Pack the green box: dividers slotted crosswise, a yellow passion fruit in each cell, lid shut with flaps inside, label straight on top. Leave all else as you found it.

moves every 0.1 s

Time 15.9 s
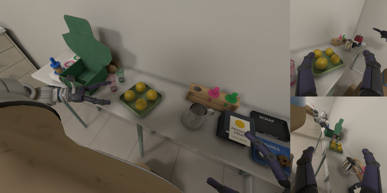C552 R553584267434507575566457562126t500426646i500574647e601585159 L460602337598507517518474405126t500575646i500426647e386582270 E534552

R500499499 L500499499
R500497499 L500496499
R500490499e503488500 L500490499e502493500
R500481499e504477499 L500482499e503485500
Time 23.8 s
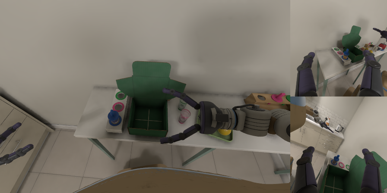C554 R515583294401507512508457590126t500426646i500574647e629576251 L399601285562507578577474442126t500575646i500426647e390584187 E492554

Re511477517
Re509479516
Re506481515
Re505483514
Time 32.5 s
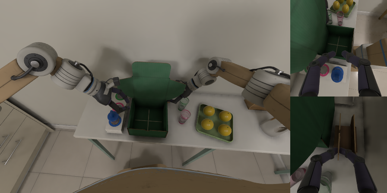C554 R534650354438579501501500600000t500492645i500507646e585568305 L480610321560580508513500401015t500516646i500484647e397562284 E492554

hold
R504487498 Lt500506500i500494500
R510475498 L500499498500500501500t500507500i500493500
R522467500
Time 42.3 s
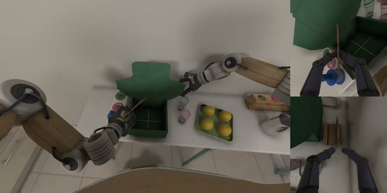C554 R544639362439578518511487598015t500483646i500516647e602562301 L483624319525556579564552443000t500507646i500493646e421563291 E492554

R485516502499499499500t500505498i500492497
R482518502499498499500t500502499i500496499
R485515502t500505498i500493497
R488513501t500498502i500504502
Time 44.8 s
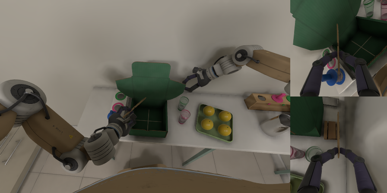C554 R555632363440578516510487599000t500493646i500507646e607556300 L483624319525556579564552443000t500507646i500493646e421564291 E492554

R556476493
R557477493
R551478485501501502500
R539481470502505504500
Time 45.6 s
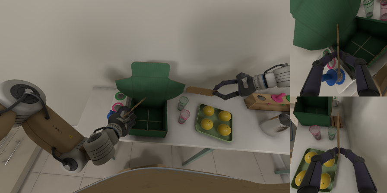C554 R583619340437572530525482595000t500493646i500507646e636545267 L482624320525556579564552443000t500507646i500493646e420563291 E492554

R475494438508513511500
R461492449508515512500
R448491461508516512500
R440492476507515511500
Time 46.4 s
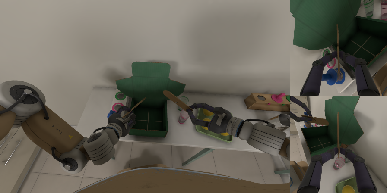C554 R543613315440544567565477573000t500493646i500507646e635559260 L482624320525556579564552443000t500507646i500493646e420564291 E492554

R437494487506512508500
R440497487505511507500
R444500489504509505500
R448503491503505502500
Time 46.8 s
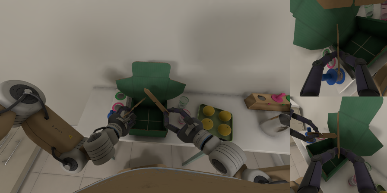C554 R519612311447534578576479561000t500493646i500507646e610595255 L483624320525556579564552443000t500507646i500493646e421564291 E492554

R452505492e444533489
R462505493
R471504495
R484502496
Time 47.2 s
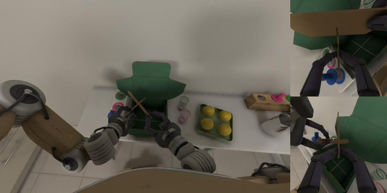C554 R503614309448532579578478559000t500493646i500507646e591605251 L483624320525556579564552443000t500507646i500493646e421564291 E492554

R494500497
hold
R500499499
hold
hold
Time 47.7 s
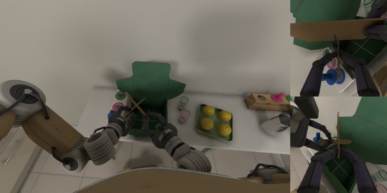C554 R501615308448533579577479560000t500493646i500507646e589605250 L483624320525556579564552443000t500507646i500493646e421564291 E492554

hold
hold
R500499499
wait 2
R499503498499499502500
R499507498497498503500
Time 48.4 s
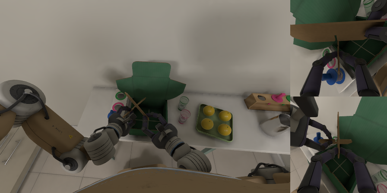C554 R501616308447533578577480560000t500493646i500507646e590605251 L483624320525556579564552443000t500507646i500493646e421564291 E492554

R499508500
R498506502
R497507503
R496509504
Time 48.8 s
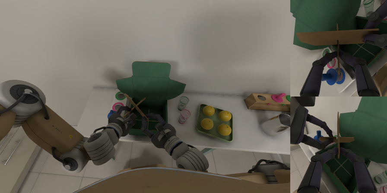C554 R500620309446533577577482561000t500493646i500507646e591604253 L483624320525556579564552443000t500507646i500493646e421564291 E492554

R496511506
R496512506
R497511506
R497509505
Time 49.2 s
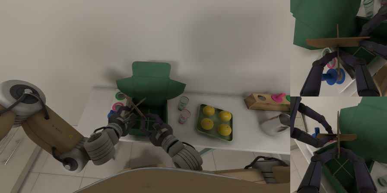C554 R499625312446533577577482561000t500493646i500507646e591604255 L483624320525556579564552443000t500507646i500493646e421564291 E492554

R497508504
R496509504e497499508
R496510505
R496510505
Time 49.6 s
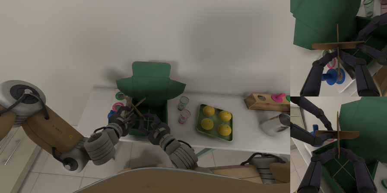C554 R498629315446533577577482561000t500493646i500507646e590604257 L483624320525556579564552443000t500507646i500493646e421564291 E492554

R498506503
R499501500
hold
hold
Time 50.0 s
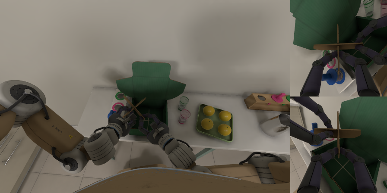C554 R497631315446533577577482561000t500493646i500507646e589604258 L483624320525556579564552443000t500507646i500493646e421564291 E492554

R500499499t500506497i500490496
Rt500499500i500499500
R501500498t500498500i500502500
R503499496t500496500i500504500
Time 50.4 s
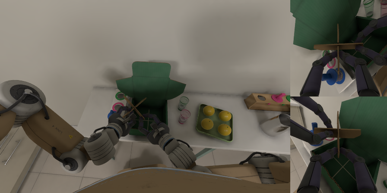C554 R498631315446533577577482561002t500490646i500509647e589604258 L483624320525556579564552443000t500507646i500493646e421564291 E492554

R511497486t500490500i500511500
R522495477t500479500i500522500
R540496478497500499500t500476500i500525500
R552497485494500498500e548477498 L502499496
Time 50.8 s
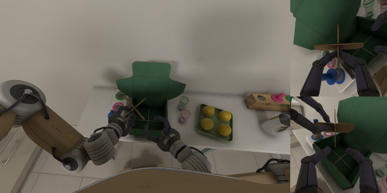C554 R510630308446536576577483562046t500467646i500530647e598602253 L483624320525556579564552443000t500507646i500493646e421564291 E492554

R545498492494500498500e542476504 L507500495498503499500
R529499497496500498500 L507499500496506499500
R521499498497500498500 L500498504495508499500
R517499497498501499500 L497497504496509499500
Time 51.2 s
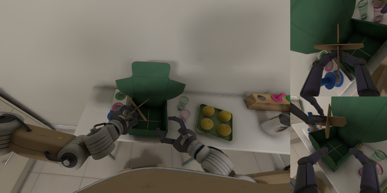C554 R522630306447542573576485563057t500463646i500537647e612593254 L485624320531560573560548436000t500507646i500493646e405578278 E492554

R520499497497501499500 L499499502496509499500
R521499497497500499500 L502500502495509500500
R525499498497500499500 L503500502494510500500
R530500497496500499500 L504501503492512500500
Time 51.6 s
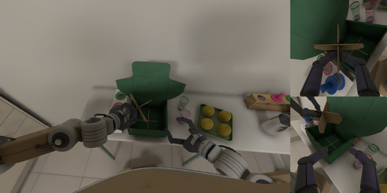C554 R532630306448546572576487563057t500463646i500537647e620586254 L487624322540565564551543425000t500507646i500493646e399588265 E492554

R534500496496500498500 L505502503490514499500e508498509
R536499496495500498500 L505502504489515500500e508489519
R545500495494500497500 L508502506487518500500e510480528
R557500494492500497500 L511502507484523500500
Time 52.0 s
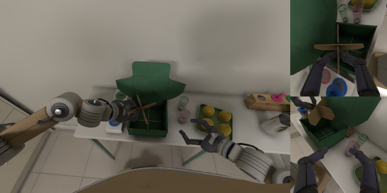C554 R549631304450554568576490564057t500463646i500537647e631571255 L490626324553573542532529410000t500507646i500493646e402585271 E492554

R565500494491500496500 L512503508482526500500
R567500494491500496500 L513503508481526499500
R566500494491500497500 L512508506484522499500e534468533
R565499493490500497500 L509516505487518499500
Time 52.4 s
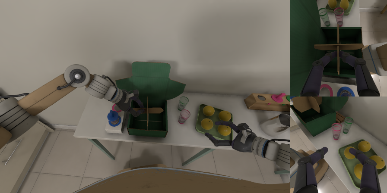C554 R577632301452565560576495565057t500463646i500537647e640543253 L496629326562579504500505400000t500507646i500493646e412573285 E492554

R566499493490500496500 L504528503493511500500
R565500494491500496500 L501538501
R560504495492500496500 L498539499
R550509497492500497500 L498531499
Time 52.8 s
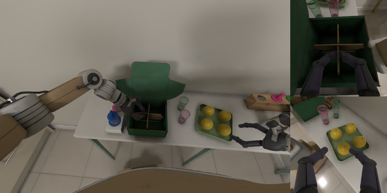C554 R603634299456574551575500566057t500463646i500537647e640527251 L497644326562578496493501400000t500507646i500493646e423572287 E492554

R529515502495500498500 L499523499
R508520506 L499520499
R496516505500500499500 L499513499500500500500
R495508502 L499505498
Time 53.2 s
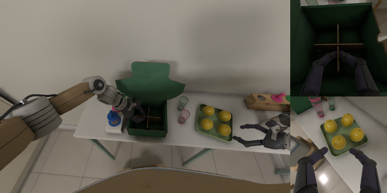C554 R607641301456576548575501566057t500463646i500537647e640532252 L497651327562578496493500400000t500507646i500493646e428573286 E492554

L498500498
hold
hold
hold
hold
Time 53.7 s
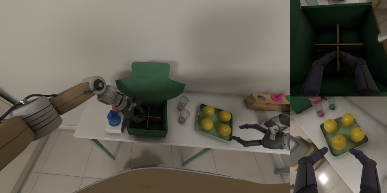C554 R607641301457576548575501566057t500463646i500537647e640532252 L497651327562578496493501400000t500507646i500493646e428573287 E492554

hold
hold
R498498499
hold
hold
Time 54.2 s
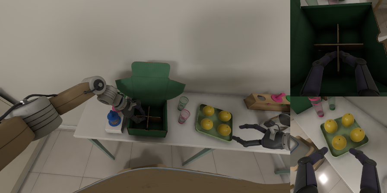C554 R607641301457576548575501566057t500463646i500537647e640532252 L497651327562578496493501400000t500507646i500493646e428573287 E492554

hold
R496506503t500497500i500503500 Lt500493497i500512495
R492514508 L498499498t500499499i500502499
R489516510 L497499498t500502500i500498500
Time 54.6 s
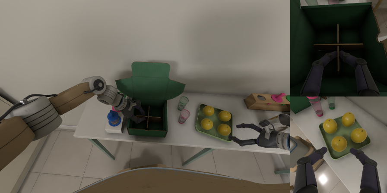C554 R605645303457576548575501566062t500461646i500539647e640536253 L497651327562578496493501400000t500508646i500492647e428573287 E492554

R490515509 L496496499t500504500i500496500
R491513508 L491485499t500508500i500493500
R492511507 L485472499t500509500i500492500
R494506504 L480459499t500506500i500494500
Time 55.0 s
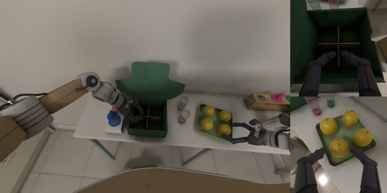C554 R601651307457576548575501566062t500460646i500539647e639543254 L492644327562579496493501400015t500516646i500485647e422573286 E492554

R497501500500501499500 L480451499i500497500
L483452499
L486458499e481480506
R500499499 L492475498e489484505
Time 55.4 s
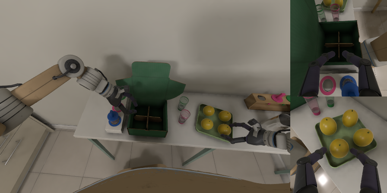C554 R602651307458576549576501565062t500460646i500539647e640544255 L486626327562579497493501400018t500518646i500483647e411567288 E492554

hold
hold
L499499499
hold
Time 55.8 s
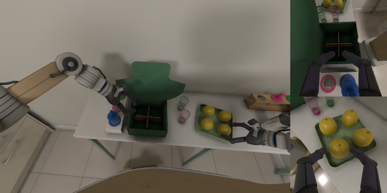C554 R602651307458576549576501565062t500460646i500539647e639544255 L486625327562578496493501400018t500518646i500483647e410565288 E492554

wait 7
Re500501500
Re500501500
Rt500511500i500489500e500501500 L492495500500498499500
R499499500t500512500i500488500e499503500 L477489503501494496500
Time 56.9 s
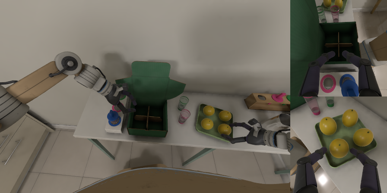C554 R602650307458576549576501565058t500463646i500537647e639543254 L485624327562578496494501400018t500518646i500483647e409565288 E492554

Rt500512500i500488500e500504498 L462484505502490494500
R498499499t500501499i500497499e501505495 L451480506502487492500
R498500498t500504499i500491498e500505496 L446478507501485491500
Rt500508498i500485496e500503498 L445477509501485490500
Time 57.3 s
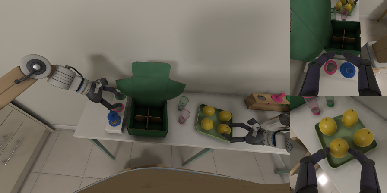C554 R602651307458577548576501565048t500468646i500533647e640545253 L467617331569572510511503401018t500518646i500483647e391567278 E492554

Rt500510498i500484496 L445477509502485490500
Rt500511497i500484496 L446477509502485491500
R500497499i500485497 L448478508502485491500
R500494499 L449478508502486491500
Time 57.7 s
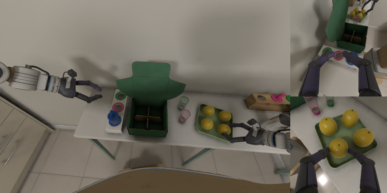C554 R602651307458576549576501565045t500469646i500531646e640545254 L446608336574562527532502405018t500518646i500483647e377566266 E492554

R501485497t500510498 L454481507502488492500
R502471495 L465485505501490494500
R498458496501500501500e495456526 L475490503501493496500
R488452498504502501500e492455525 L488495501
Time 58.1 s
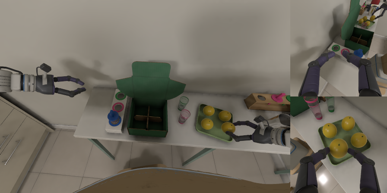C554 R602641306458576549576500565045t500469646i500531646e639533260 L430601339574555539546501411018t500518646i500483647e371564258 E492554

R473453503507504502500e492468517
R458461509510506503500 L500499499500500500500
R446468512512507504500
R443471512514508504500
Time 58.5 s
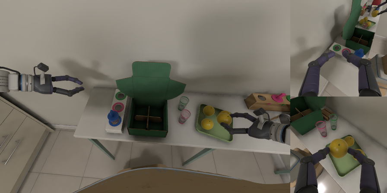C554 R587624310460568561581495559045t500469646i500531646e638527262 L430601339574554539546500411018t500518646i500483647e371564257 E492554

R443475513513508504500 L500498498
R442481513510506503500
R445486512507503501500e492582460
R460492508e485568461
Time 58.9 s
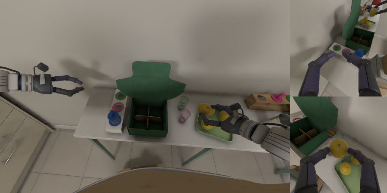C554 R563616316464557574586490550045t500469646i500531646e639554249 L430601339574554539546501411018t500518646i500483647e371564257 E492554

R473496505500499500500e475562450
R485500503499499499500e472551456
R491503502498500497500e479534482
R487502503498499497500e488520509
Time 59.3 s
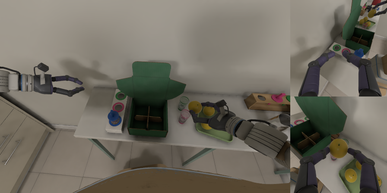C554 R555616319465558573586488550045t500469646i500531646e629576234 L430601339574554539546501411018t500518646i500483647e371564258 E492554

R483500504498499498500e493514521
R479500504498499498500e490517524
R464502506496498497500e473532533
R452504509495497495500e459540544
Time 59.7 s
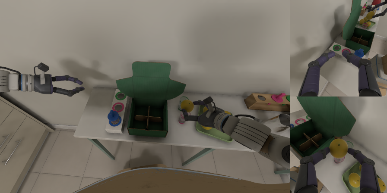C554 R548617321466562571585487552045t500469646i500531646e622585243 L430601339574554539546500411018t500518646i500483647e371564257 E492554

R458503508496497496500e464529543
R472502504498498497500e479512533 L500499499
R482502501498498498500e487505527
R484503500e485503527
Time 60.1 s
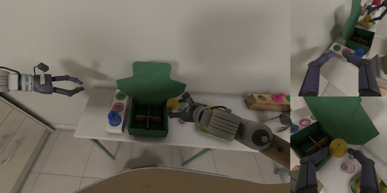C554 R532618324467567567582484556045t500469646i500531646e611594257 L430601339574554539546500411018t500518646i500483647e371564257 E492554

R481500503500498499500e463521508
R482502503499499499500e434539479
R486505501497500498500e434533473
R476507503496499496500e447516498
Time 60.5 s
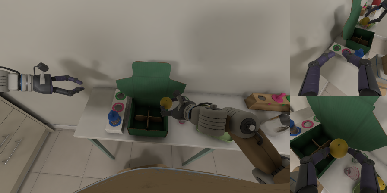C554 R525619326468569565581484557045t500469646i500531646e591604254 L430601339574554539546500411018t500518646i500483647e371564257 E492554

R456506510496497494500e454503532
R445506514495497494500e453497545
R445505513495497494500e455491543
R456507508496497496500e468488536
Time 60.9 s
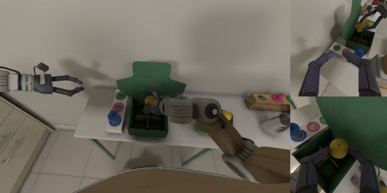C554 R505622331472575559577481561045t500469646i500531646e573604269 L430601339574554539546500411018t500518646i500483647e371564257 E492554

R472510504497498497500e488488529
R487510501e500491519
R497506500e503495509
hold
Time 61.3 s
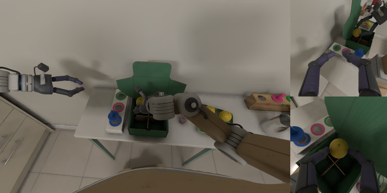C554 R497626332473578557576480562045t500469646i500531646e570600277 L430601339574554539546501411018t500518646i500483647e372564257 E492554

hold
hold
hold
hold
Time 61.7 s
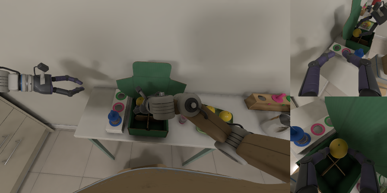C554 R497626332473578557575481563045t500469646i500531646e570600277 L430601339574554539546500411018t500518646i500483647e371564257 E492554

R503499499 L503498499
R504499499
hold
hold
